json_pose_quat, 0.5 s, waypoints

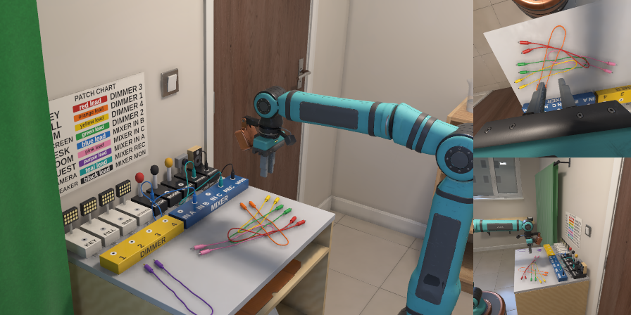R 540 200 201, 3 1 -100, -40 92 0, 26. Camera -710 1126 949, 76 -50 -41, -54 -84 2
{"arm": {"position": [0.540, 0.200, 0.201], "rotation": [0.014, -0.202, 0.979, 0.002], "gripper": 0.026}}

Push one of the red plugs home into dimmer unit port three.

{"arm": {"position": [0.516, 0.151, 0.147], "rotation": [-0.093, -0.470, 0.876, -0.050]}}
